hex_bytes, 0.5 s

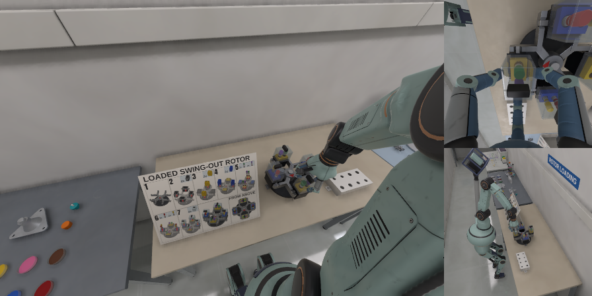R 352 529 314, 2 100 5, 25 -6 97, 54, tips 0 -34 147, 31 18 146, -30 17 147. Base. Camera 683, 0 73 69, 100 0 0

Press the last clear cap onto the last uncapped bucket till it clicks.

80180B85B88D7FF800B9B800800800800800800800800800800800800
